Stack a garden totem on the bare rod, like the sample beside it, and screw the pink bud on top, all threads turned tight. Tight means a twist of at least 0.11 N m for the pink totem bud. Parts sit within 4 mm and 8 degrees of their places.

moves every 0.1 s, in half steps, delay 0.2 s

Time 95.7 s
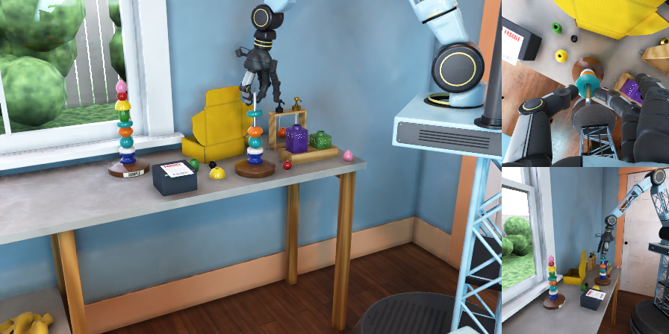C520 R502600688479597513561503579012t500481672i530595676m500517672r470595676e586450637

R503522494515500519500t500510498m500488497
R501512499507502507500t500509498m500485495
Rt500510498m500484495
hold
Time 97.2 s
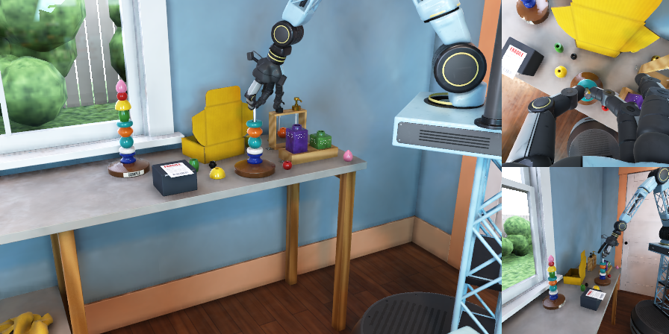C520 R502603687462589526561503579007t500487674i530595676m500517675r470595676e587449632

R501502499503500503500t500498499m500501500
R512498486503502503500t500492500i500505497m500506501r500505498
R524492473t500483501i500516492m500514502r500517491
R526490463500504500500t500481502i500517490m500516502r500520489
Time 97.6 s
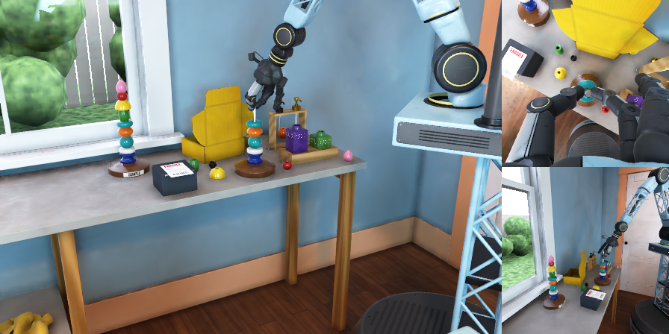C520 R503604687460587528561503579010t500486673i530595676m500519675r470595676e587448631

R516492464500506497500t500482502i500516490m500516502r500518488
R503498465500508497500t500485501i500514489m500513501r500513490
R500498465502506496500t500486501i500511491m500512501r500509493
R503496465502506496500t500489500i500507494m500510500r500506495
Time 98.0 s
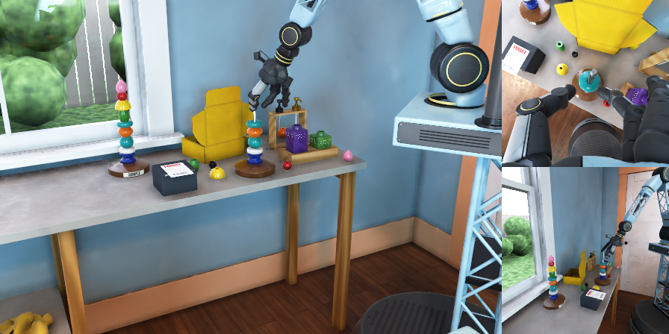C520 R507602680461587529564502577047t500466675i530615665m500537678r470617664e588447621

R500496465502508496500i500504497m500505500
R489500464502510496500t500496500e483510434
R479502462502512496500m500499500e479516435
R476502465502512496500e475518434
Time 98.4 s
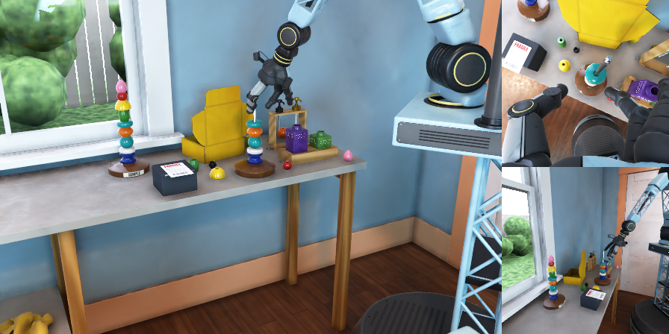C520 R507601673465588532568500574069t500454676i530624657m500547678r470624658e586448608

R478502464502512496500e476522429
R471502462503512494500m500499500e472528425
R451510458503518492500e453548410
R427512453505526490500e436566396
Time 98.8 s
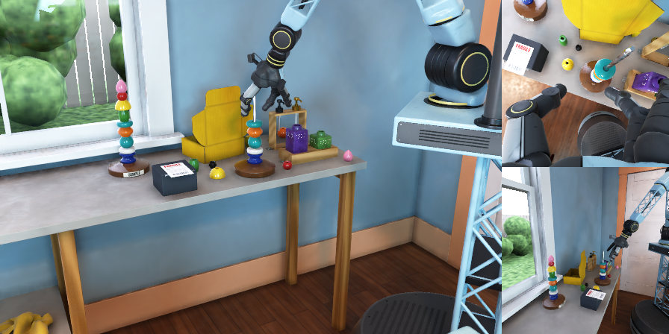C520 R502602666470589535573498568070t500453676i530625657m500546678r470624657e581452595

R410518460505530487500e421584404
R405522476505530487500
R404528501505530487500
R404532522505530490500
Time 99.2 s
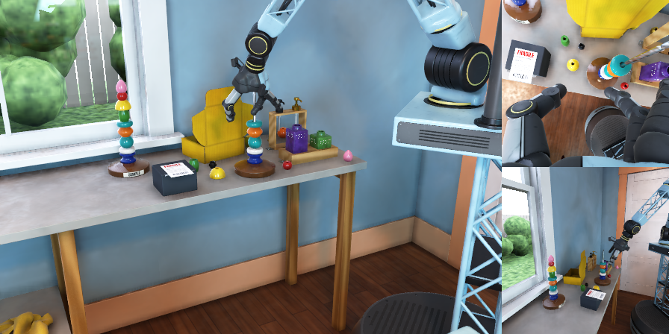C520 R488604658484589542584490553069t500453676i530625657m500546678r470624657e567467577

R408536538505530490500
R413542553505526490500
R420546564503522492500
R427552572500514494500
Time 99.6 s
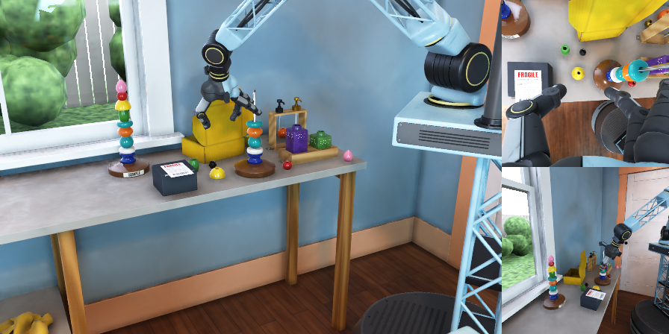C520 R468612664503588547593480532069t500453676i530625657m500546678r470624657e547490576

R436556575500508497500
R443562574
R447570567
R456576559
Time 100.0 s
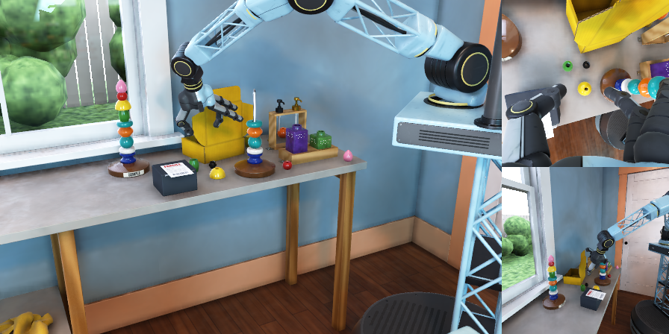C520 R456622677510588547594476524069t500453676i530625657m500546678r470624657e532509588

R467574547
R480560529
R491538511
R499516501
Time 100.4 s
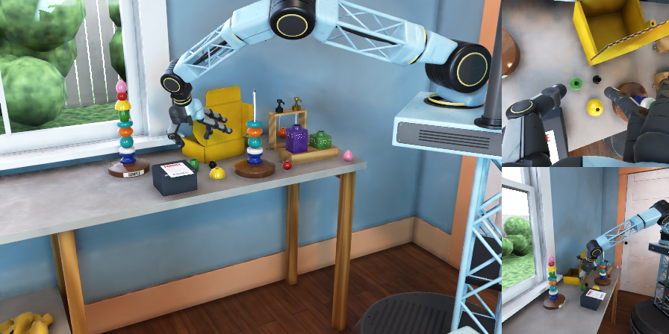C520 R447637688510588547594476524069t500453676i530625657m500546678r470624657e525523598

R500502500
hold
hold
hold
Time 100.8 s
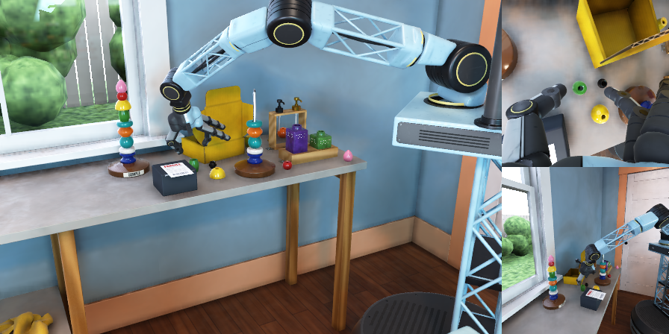C520 R447640688509588547594477524069t500453676i530625657m500546678r470624657e525524598

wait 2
R500516503t500503500m500497500
R500534506t500505500m500495500
R500550506m500495500
R501552504t500505500m500495500
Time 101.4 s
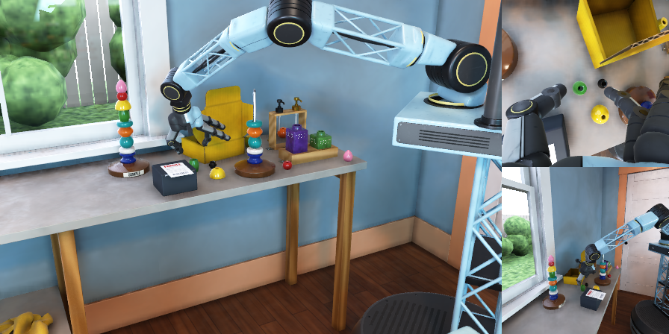C520 R447643689509588547594477525065t500455676i530625657m500543678r470624657e524526599

R501548504t500505500m500495500
R503544503t500505500m500495500
R499536501t500505500m500495500
R499528499t500505500m500495500
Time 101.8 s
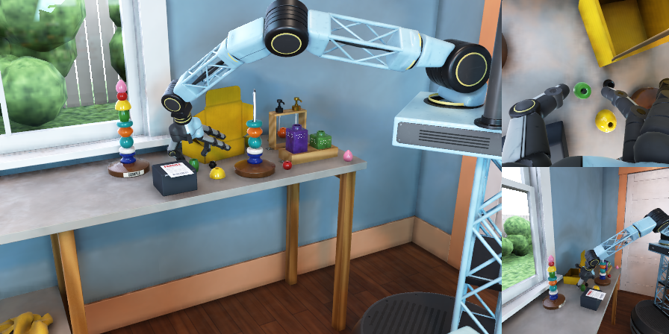C520 R447652690509588547594477524055t500460676i530625657m500538678r470624657e522533600

R500516500t500505500m500495500
Rt500505500m500495500
Rt500505500m500495500
Rt500505500m500495500
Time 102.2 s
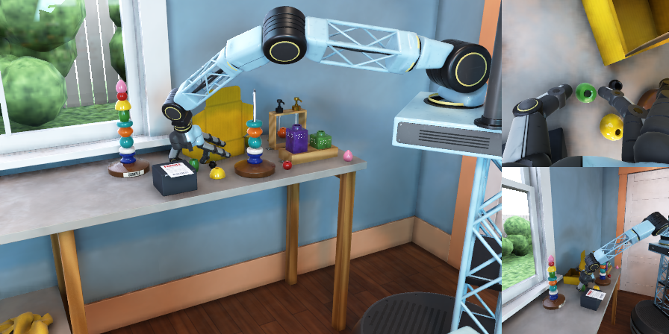C520 R447657690509588547594477524043t500466676i530625657m500532678r470624657e522536600

Rt500505500m500495500
Rt500505500m500495500
Rt500502499m500496499
Rt500506498i500495504m500489497r500496504
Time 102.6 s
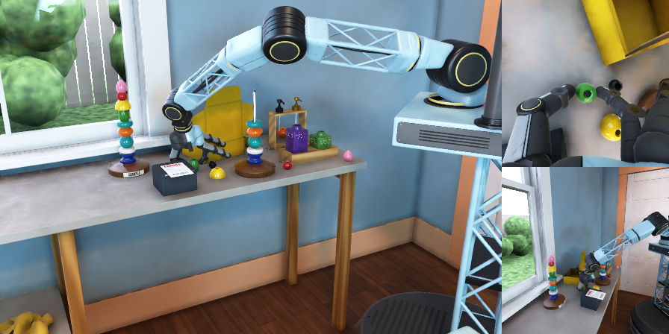C520 R447657690509588547594477525034t500470676i530625657m500528679r470624657e522536600

Rt500511496i500493506m500482493r500493506
Rt500513496i500492506m500481493r500493506
R500500500t500513496i500492506m500481493r500492506
Ri500492506r500492506
Ri500492505m500482494r500492506
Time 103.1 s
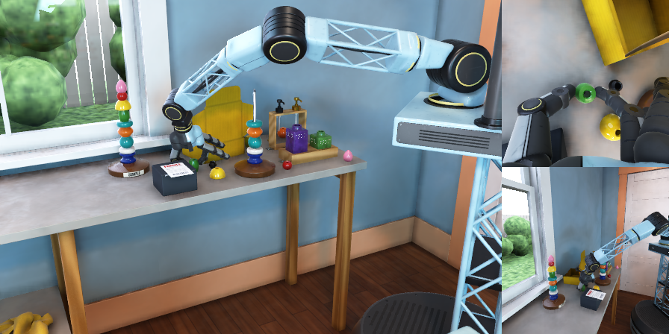C520 R447657690509588547594477525032t500471676i530616664m500526678r470617664e522536600

R502488496t500513496i500492505r500492505
R503464492i500492505r500493505
R508434485i500492505r500494503
R514408477i500492505r500496502
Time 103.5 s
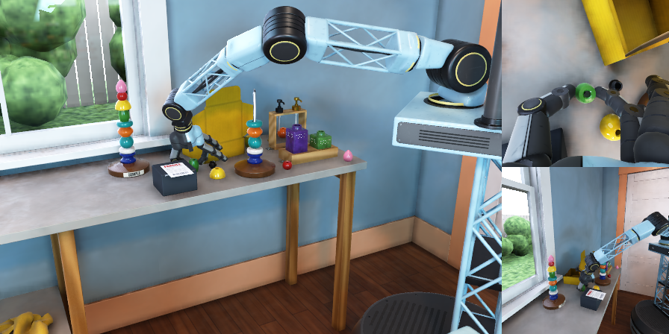C520 R447654689509588547594477525032t500471676i530606670m500526678r470607671e522534599

R520396468500498500500i500493504r500499500
R524390462500496500500r500496502e539402462
R532390460500494500500
R537390464500492500500
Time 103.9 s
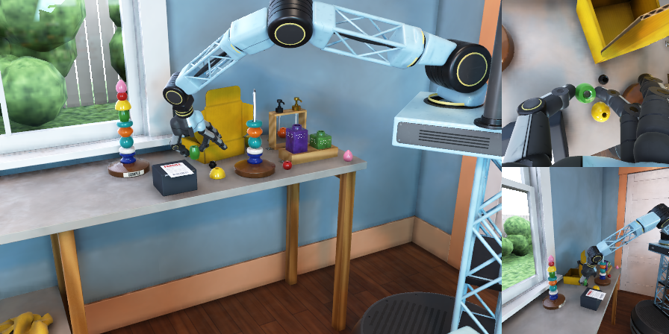C520 R450635683507588547594478526032t500471676i530598675m500526678r470603673e528517592

R544394468500490497500i500499500r500497501
R548394473500490497500
R553396478500492497500i500499500r500497501
R560398480500492500500i500499500r500497501
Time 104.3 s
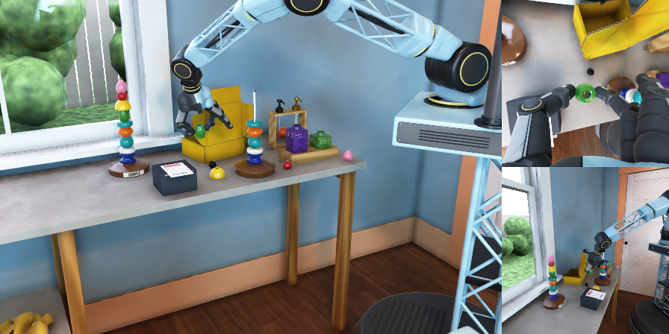C520 R457616677505588548592478532032t500471676i530596676m500526678r470598675e539497585

R567402485501490499500
R574408489501490499500
R582416495500492497500
R592424503499492499500
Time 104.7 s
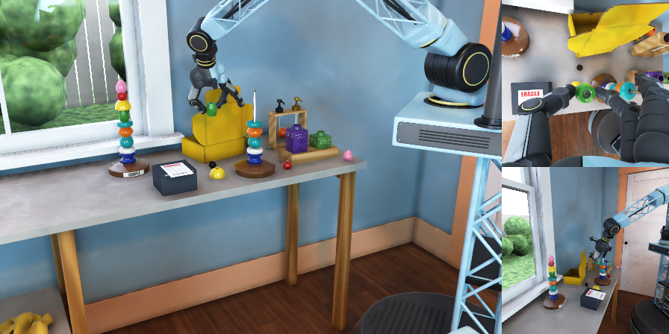C520 R472594673501588548589478539032t500471676i530595676m500526678r470595676e554478580

R598436513499494499500
R601448522501494499500
R588464523e569446513
R567478520e549462515
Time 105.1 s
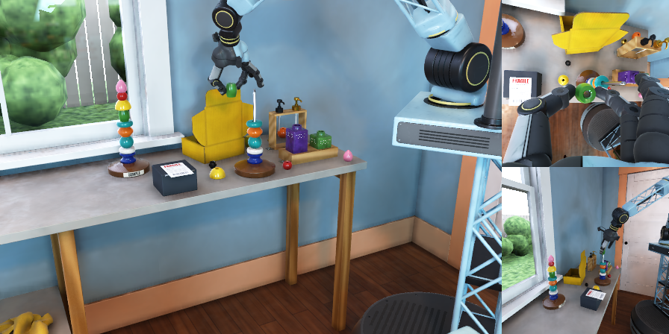C520 R491581674498588548587478544032t500471676i530595676m500526678r470595676e572462581

R540488515e525480510
R515496508e507494502
Re499500499
R500500500
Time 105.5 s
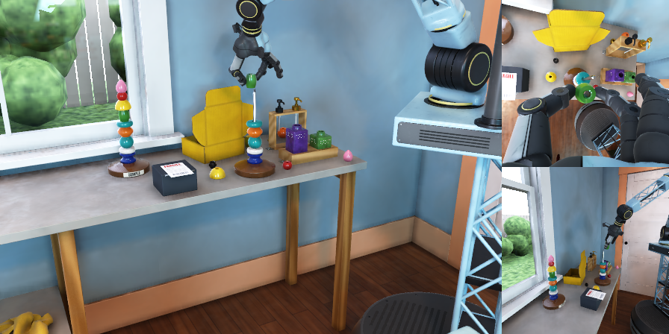C520 R500578677498588548587478544032t500471676i530595676m500526678r470595676e579456583

hold
hold
hold
hold
R503498519497500500500
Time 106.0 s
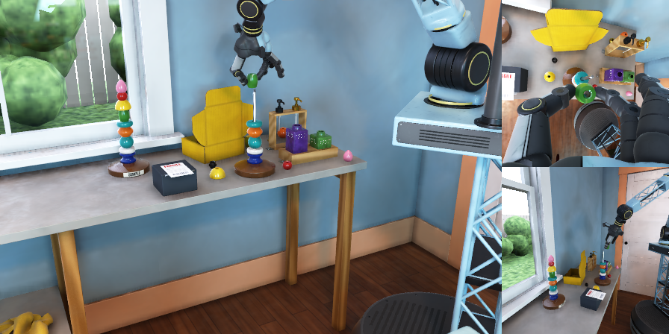C520 R500578677498588548587477544032t500471676i530595676m500526678r470595676e579456583

R508498539496500501500
R512498554494500503500
R512500552
R508506536497500503500
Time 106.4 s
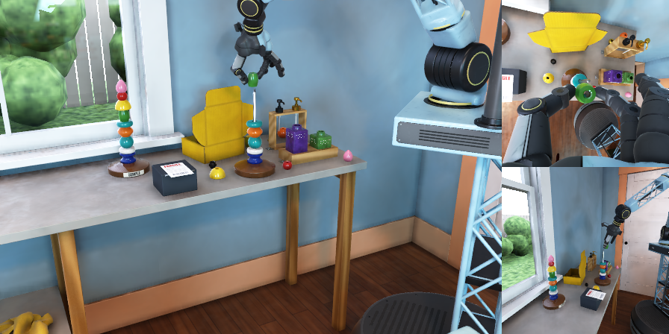C520 R501577683498589546587479545032t500471676i530595676m500526678r470595676e578455588

R503514519
R501518507
R501520501
R500522500
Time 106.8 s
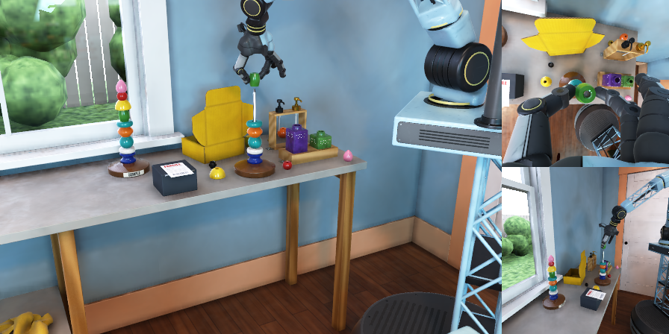C520 R502580688497589545587481545032t500471676i530595676m500526678r470595676e577455592

R501524501
R500530500
R500538500
R499554499
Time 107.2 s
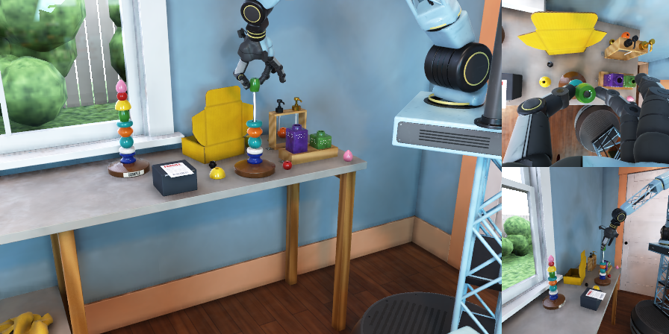C520 R502585689497589545587481545032t500471676i530595676m500526678r470595676e574457592

R500570500
R503580500
R501580499
R500566500
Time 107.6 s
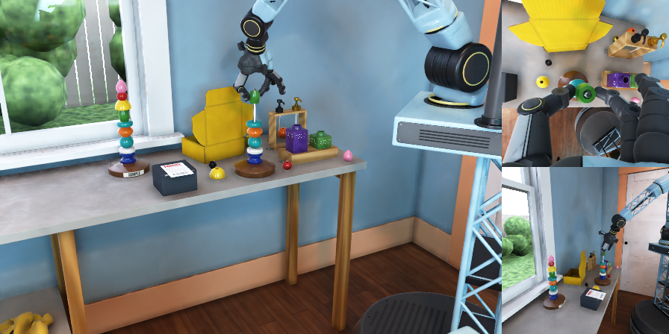C520 R502600688497589545587480545032t500471676i530595676m500526678r470595676e566463592

R500548500
R500532500
R501522499
R501512501
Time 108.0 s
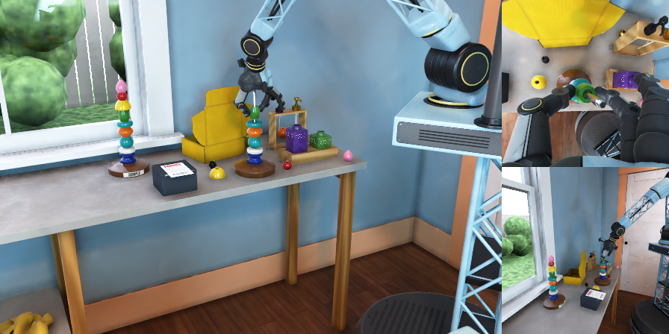C520 R502609688497589545587480545032t500471676i530595676m500526678r470595676e560468592

hold
hold
hold
R501502499501498501500t500510497m500486496
Rt500503499m500495499
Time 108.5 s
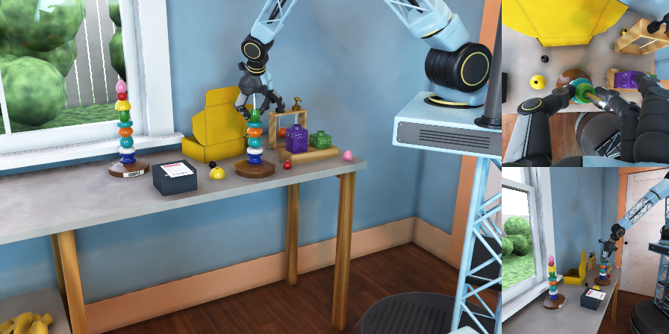C520 R502610688497589545587481545031t500471676i530595676m500526677r470595676e559469593

R501502499504498502500t500499500m500500501
R500502500504500502500m500501500
R501502499506500503500t500499500
R503498494504498502500t500499500m500500499
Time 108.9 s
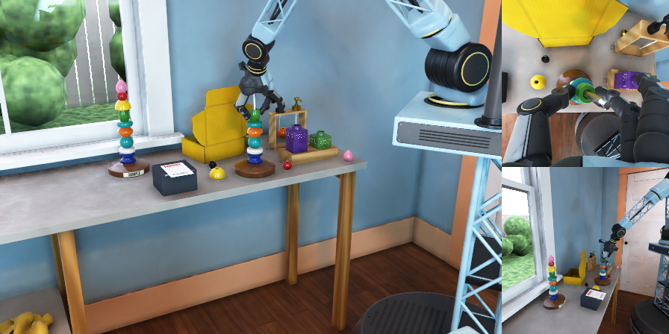C520 R502610688495588547587481545034t500470676i530595676m500527678r470595676e559470591

R511492479503496500500t500497500m500502500
R520482463501492499500t500493500i500510495m500507500r500510495
R530466441499480496500t500490500i500519489m500511500r500519489
R532454425496468493500t500489500i500520488m500512500r500520488
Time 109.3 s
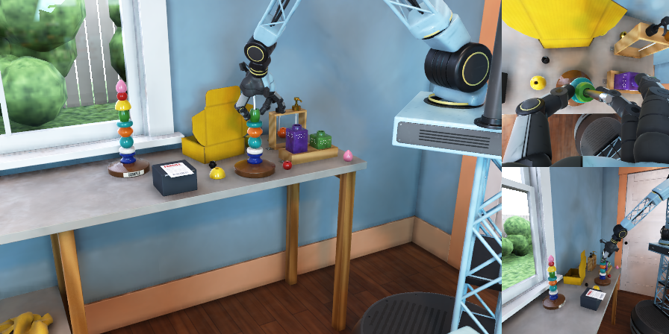C520 R504610686494587549586480546038t500468676i530595676m500529678r470595676e562468586

R524452416495458488500t500488500i500518488m500512500r500518488
R510456416496452487500t500488500i500511492m500511500
R492464420495450486500t500488500i500507494m500511500r500507494
R484472426494450487500t500492500r500503497e559456538
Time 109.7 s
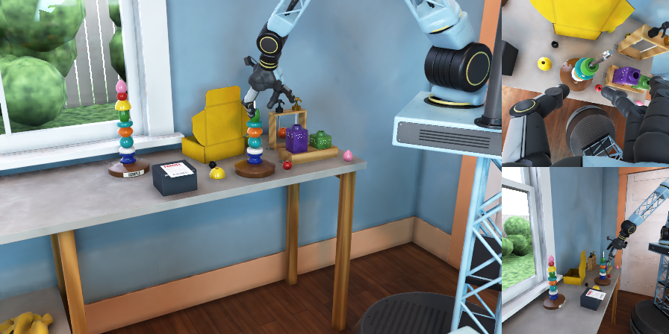C520 R509601671487589545572477566065t500455676i530619662m500543678r470619662e579456584

R472482434494450487500i500503498e540466547
R463488436494450487500r500502498e525478548
R456496443494450487500e506488548
R453506451494450487500e493494552
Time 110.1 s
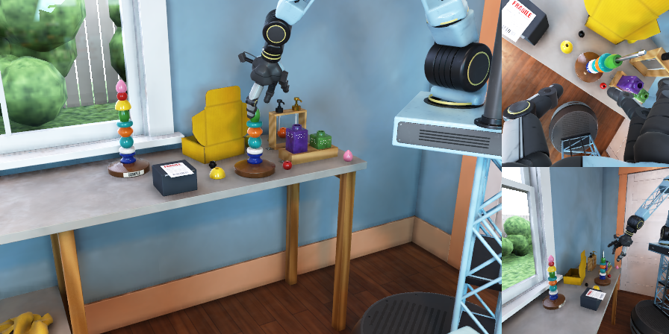C520 R505596656481591536542474587082t500446676i530624657m500552678r470624658e588449591

R449514462495452488500e476502554
R446522471495452488500e466510555
R446530482494452487500e455520552
R445538493492450488500e447528546
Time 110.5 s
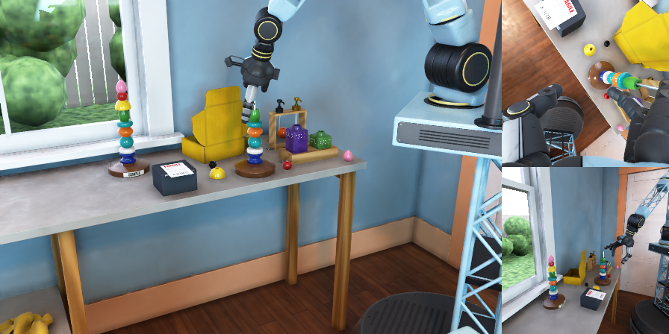C520 R495597646479594527508474596083t500446676i530625657m500552678r470625657e584449601

R447546507492450488500e441534545
R453550516492450488500e438538548
R456552526494450487500e439542555
R460552533495450488500e441542569
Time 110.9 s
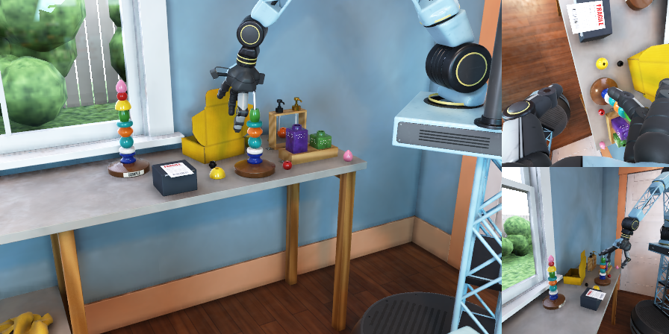C520 R484605644481597516472479594083t500446676i530624657m500552678r470625657e572456609

R466556539495450488500e445544582
R468556545493452490500e449548590
R472558552492452488500e452554590
R475560555495450488500e455558590
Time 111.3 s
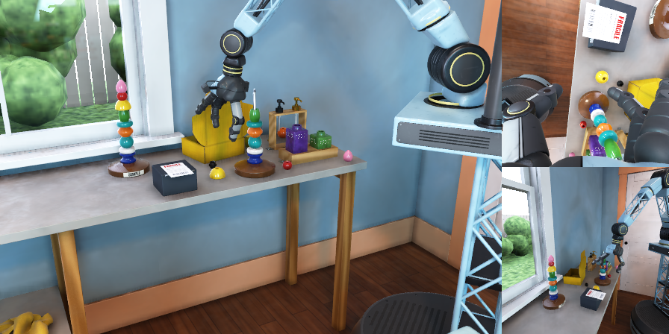C520 R477616651486599506439487578083t500446676i530624657m500552678r470625657e561465623

R477564561495450488500e456564589
R480566567495452488500e458570587
R484568571493456490500e461574582
R488568570495460491500e467572573
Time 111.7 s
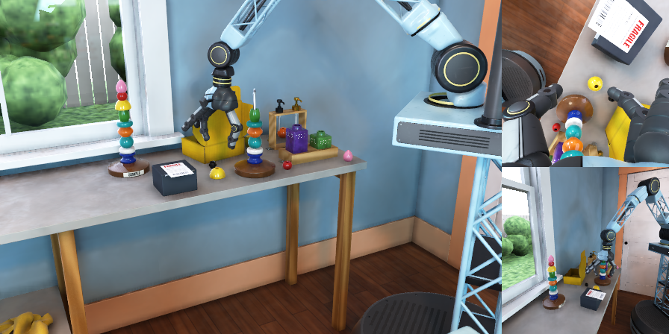C520 R471630663495600498413497549083t500446676i530624657m500552678r470625657e552478641

R493556555497474494500e475558555
R497540538500486497500e484540536
R498520518e492518515
R501508507e498506504
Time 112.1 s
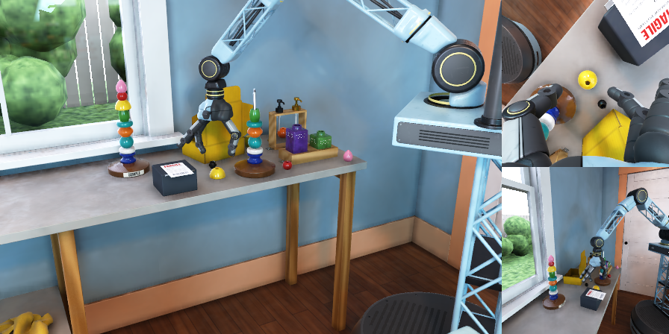C520 R469641675501600495405503531083t500446676i530624657m500552678r470625657e546490653

Re500498497
hold
hold
hold
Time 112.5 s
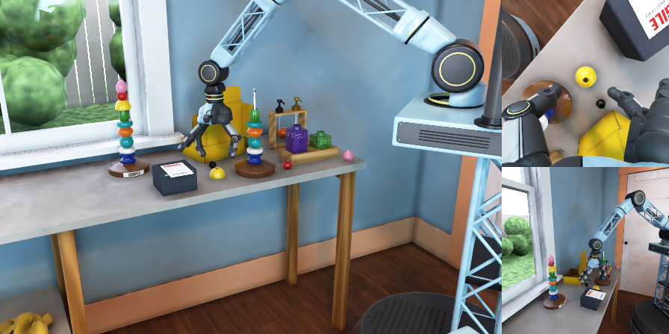C520 R469642676501600495405502530083t500446676i530624657m500552678r470625657e546491653

R500500500
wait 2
R500518500t500503500m500497500
R499536499t500505500m500495500
R499552499t500505500m500495500
R499554499t500505500m500495500
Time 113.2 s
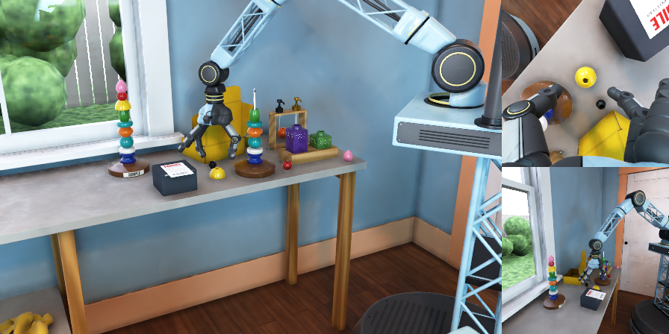C520 R469646676501600495405503530079t500448676i530624657m500550678r470625657e544493653

R501550499t500505500m500495500
R501544499t500505500m500495500
R500536500t500505500m500495500
R500530500t500505500m500495500
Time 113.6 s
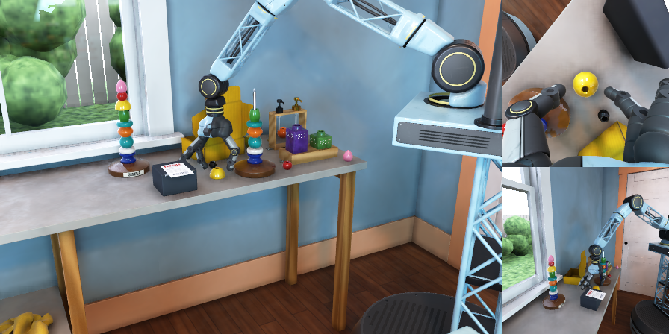C520 R469656675501600495405503530066t500454676i530624657m500543678r470625657e541500654

R500518500t500505500m500495500
Rt500505500m500495500
Rt500505500m500495500
Rt500505500
